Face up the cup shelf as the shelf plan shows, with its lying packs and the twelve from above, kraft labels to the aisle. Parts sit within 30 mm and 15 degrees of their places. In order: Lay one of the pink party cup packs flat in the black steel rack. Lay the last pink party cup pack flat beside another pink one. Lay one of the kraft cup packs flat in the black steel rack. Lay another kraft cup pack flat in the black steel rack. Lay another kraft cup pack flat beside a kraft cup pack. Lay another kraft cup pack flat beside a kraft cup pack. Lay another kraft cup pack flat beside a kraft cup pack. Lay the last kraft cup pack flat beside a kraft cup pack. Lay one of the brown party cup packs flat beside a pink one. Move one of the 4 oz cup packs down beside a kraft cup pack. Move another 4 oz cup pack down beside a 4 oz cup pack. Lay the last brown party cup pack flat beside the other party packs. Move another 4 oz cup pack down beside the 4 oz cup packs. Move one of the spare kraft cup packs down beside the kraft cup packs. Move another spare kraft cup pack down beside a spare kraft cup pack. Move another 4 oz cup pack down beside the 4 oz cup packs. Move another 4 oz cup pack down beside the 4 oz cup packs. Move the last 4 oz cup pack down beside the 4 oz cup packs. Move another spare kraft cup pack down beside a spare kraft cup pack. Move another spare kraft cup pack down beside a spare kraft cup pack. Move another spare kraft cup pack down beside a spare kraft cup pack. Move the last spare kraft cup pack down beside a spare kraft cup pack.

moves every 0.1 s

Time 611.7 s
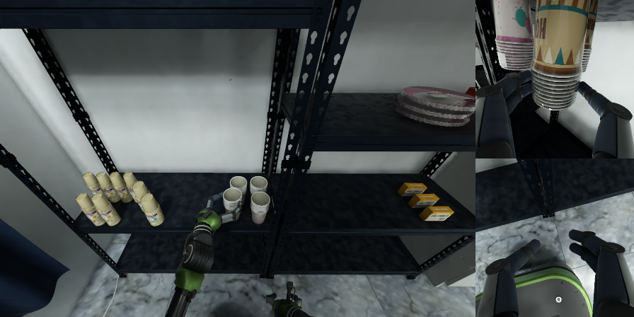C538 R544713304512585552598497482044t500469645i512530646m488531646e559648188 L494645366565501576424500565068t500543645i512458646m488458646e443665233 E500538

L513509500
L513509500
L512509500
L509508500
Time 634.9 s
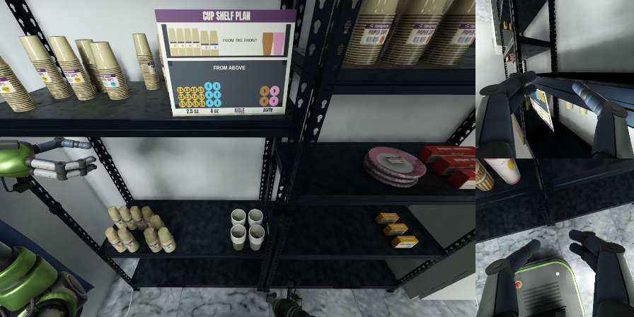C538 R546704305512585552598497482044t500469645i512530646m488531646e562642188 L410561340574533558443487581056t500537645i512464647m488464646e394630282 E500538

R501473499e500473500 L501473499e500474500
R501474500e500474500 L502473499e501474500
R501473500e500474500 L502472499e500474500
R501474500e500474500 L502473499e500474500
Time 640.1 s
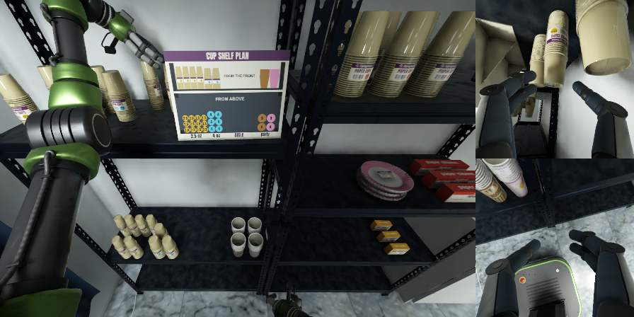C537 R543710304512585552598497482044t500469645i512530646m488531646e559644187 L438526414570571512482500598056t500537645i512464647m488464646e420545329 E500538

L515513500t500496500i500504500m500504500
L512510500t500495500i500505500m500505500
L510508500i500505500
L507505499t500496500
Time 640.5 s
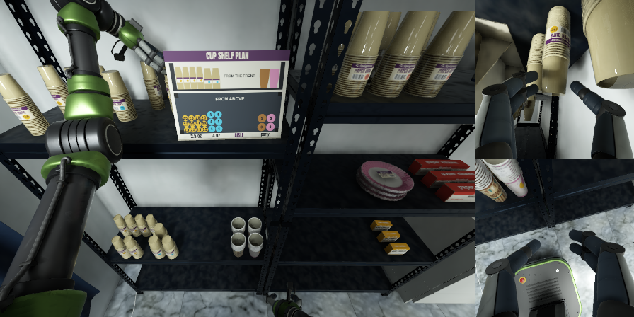C537 R543710304512585552598497482044t500469645i512530646m488531646e558644187 L442530414570571512482500598050t500534645i512467647m488467646e422551331 E500538

Lt500499500
hold
Lt500496500i500504500m500504500
Lt500495500i500505500
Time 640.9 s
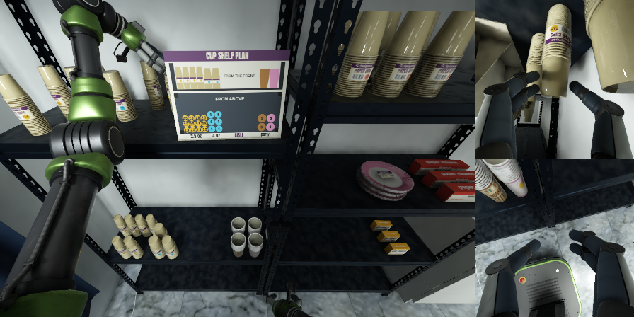C537 R543710304512585552598497482044t500469645i512530646m488531646e558644187 L443531415570571512482500598045t500531645i512469647m488469646e422552331 E500538

Li500505500m500505500
Lt500495500i500505500m500504500
Lt500501500i500501500m500504500
Lt500501500m500504500
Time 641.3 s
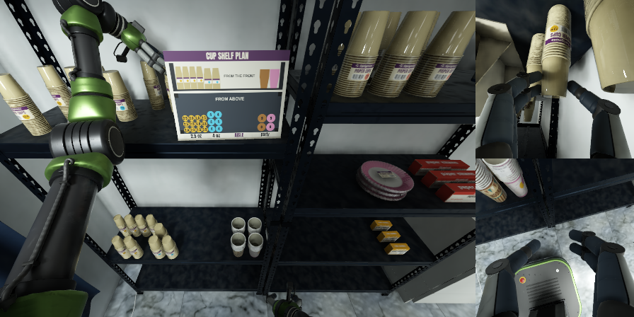C537 R543710304512585552598497482044t500469645i512530646m488531646e558644187 L443531415570571512482500598037t500527646i512473647m488474646e422552331 E500538

Lm500505500
Lm500501500
Lt500493498i500505498m500503499
Lt500488497i500509498m500506498
Lt500492498i500506499m500504499
Lt500492499i500507499m500505499
Lt500491498i500508498m500507498
Li500509498m500508498
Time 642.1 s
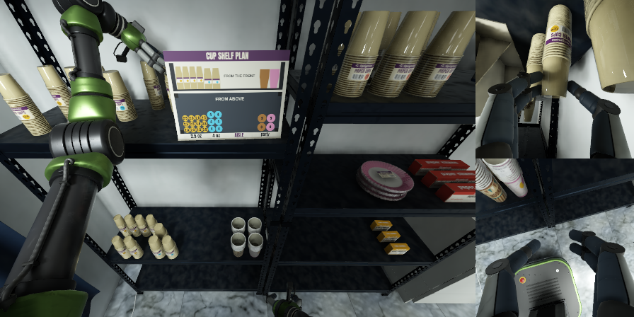C537 R543710304512585552598497482044t500469645i512530646m488531646e558644187 L443531415570571512482500598034t500526645i512474647m488476646e422552331 E500538

Lt500489497i500510498m500509498
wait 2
L499490496t500488496
L496480491501500499500i500510497m500509497
L488473478502499497500i500511497m500510497
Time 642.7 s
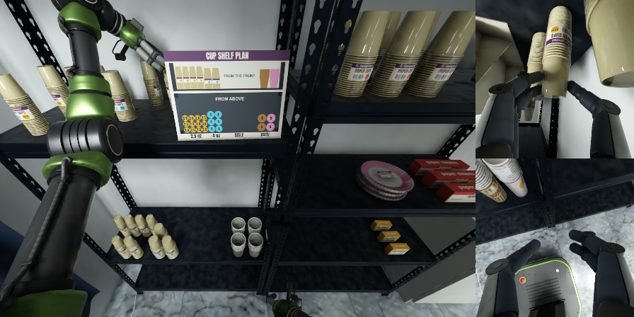C537 R543710304512585552598497482044t500469645i512530646m488531646e558644187 L442529414570570512482500598033t500526645i512474647m488476646e422550330 E500538

L481473463502499495500t500488497
L474479449503498493500
L471486441503498492500t500487497i500512497m500511497
L471493436503497492500t500486496
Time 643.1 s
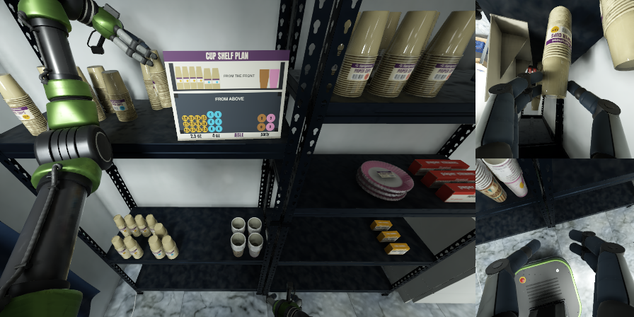C537 R543710304512585552598497482044t500469645i512530646m488531646e558644187 L436521402574566516480498598033t500526645i512475647m488477646e413557329 E500538

L473497433502497491500
L475500432502497491500
L476502431503497491500
L477505431503496492500
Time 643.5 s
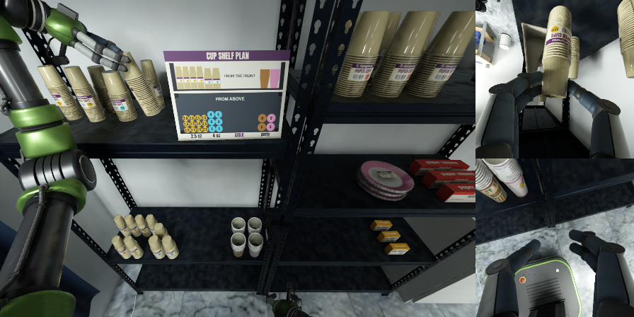C537 R543710304512585552598497482044t500469645i512530646m488531646e559644187 L426520378580556522475497597033t500526645i512475647m488477646e400570323 E500538

L477507431503496492500
L477510432502495492500
L478514433502495493500
L478521435501494493500
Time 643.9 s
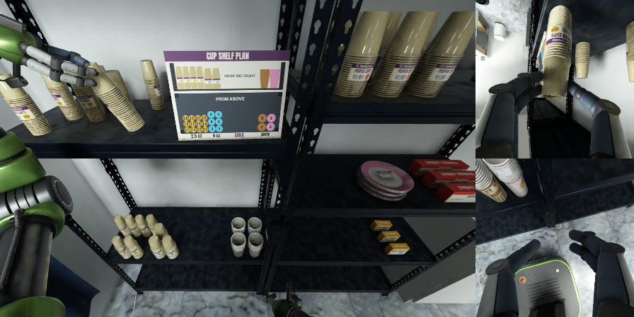C537 R543710304512585552598497482044t500469645i512530646m488531646e559644187 L419523359582549529470496595033t500526645i512475647m488477646e386582313 E500538

L479529439501493494500
L480541450500492495500
L482551462499490497500
L483560477498489498500
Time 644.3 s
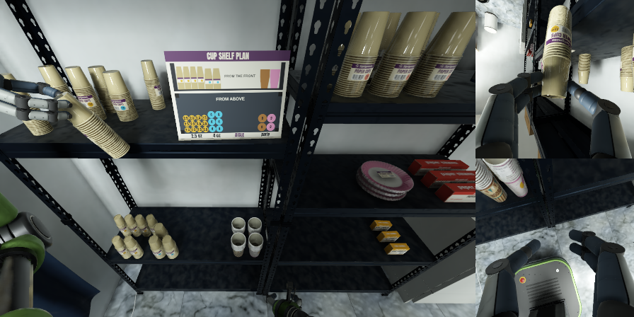C537 R543710304512585552598497482044t500469645i512530646m488531646e559645187 L411536339582543538459497591033t500526645i512475647m488477646e377598298 E500538

L485564488498488500500
L486566497497487500500
L487566503497486501500
L487567507496486501500
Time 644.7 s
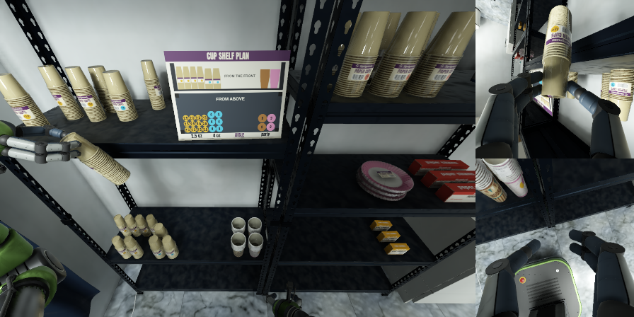C537 R543710304512585552598497482044t500469645i512530646m488531646e559645187 L405558338576544549446500584033t500526645i512475647m488477646e382619288 E500538

L487566509496485502500
L488566511496485502500
L488565512496485502500
L488565515495485501500
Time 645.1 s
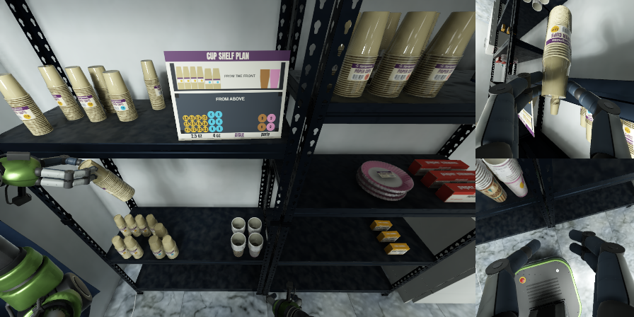C537 R543710304512585552598497482044t500469645i512530646m488531646e559645187 L400581342565547559432502573033t500526645i512475647m488477646e395636281 E500538

L488564517495484501500
L488564519495483502500
L488563520495483502500
L487563521495483502500
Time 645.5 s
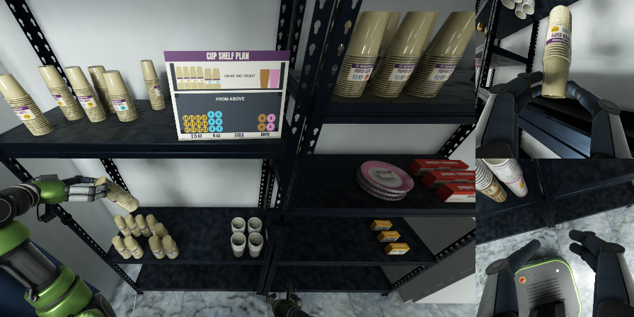C537 R543710304512585552598497482044t500469645i512530646m488531646e559645187 L395603349553551567419506559033t500526645i512475647m488477646e410649273 E500538

L487563522495483501500
L487563523494483502500
L487563523494483502500i500513496m500512496
L487562522494483502500
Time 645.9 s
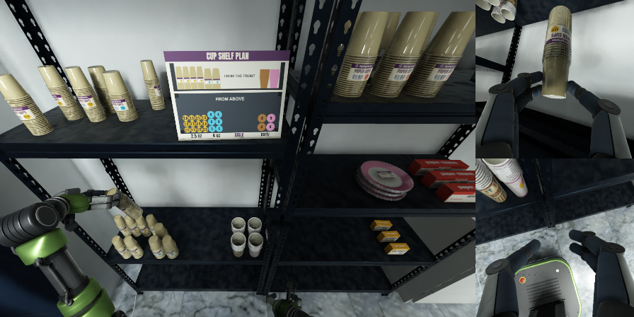C537 R543710304512585552598497482044t500469645i512530646m488531646e559645188 L390624357539557573410508542033t500526645i512475647m488477646e423655266 E500538

L487562522495483501500
L487562522495483501500
L487563522494483501500
L486563521494483502500
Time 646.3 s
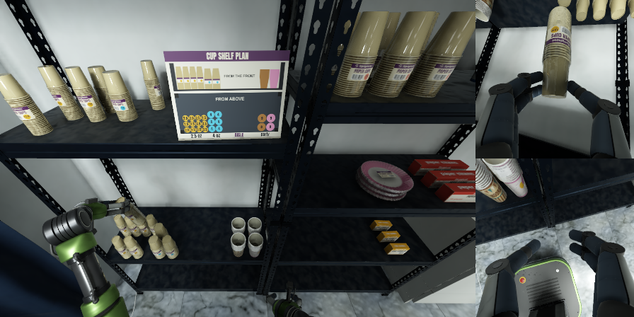C537 R543710304512585552598497482044t500469645i512530646m488531646e558645188 L385646365524562575403509523033t500526645i512475646m488477646e431658261 E500538

L486563521494483502500
L485563520495483502500
L484563520495484502500
L483563519495485502500
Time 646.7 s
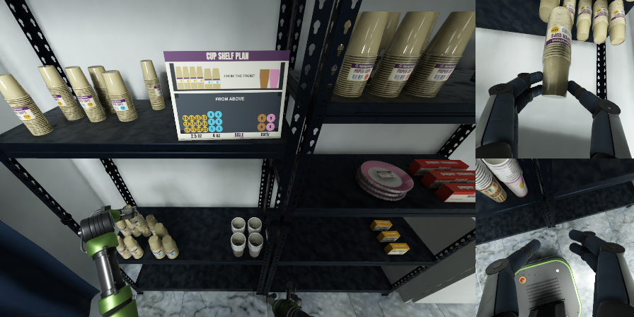C537 R543710304512585552598497482044t500469645i512530646m488531646e558645187 L380665371510567574401508506033t500526645i512475646m488477646e433659261 E500538

L482562518496485502500
L479560517497486502500
L476557515497487502500
L471550511498489503500
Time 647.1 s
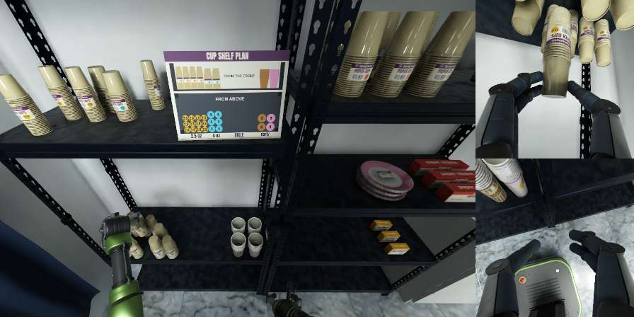C537 R543710304512585552598497482044t500469645i512530646m488531646e558645187 L372689378495571571401506487033t500526645i512475646m488477646e432658265 E500538

L469543506498491503500
L467538503498492503500
L468536501498493503500
L473534500499494503500
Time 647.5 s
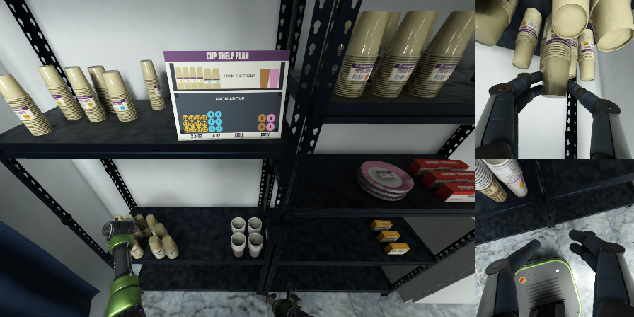C537 R543710304512585552598497482044t500469645i512530646m488531646e558645187 L360704380486572568403502477033t500526645i512475646m488477646e428655271 E500538

L479531500499495502500
L487521499
L493511499
L498503499500499500500
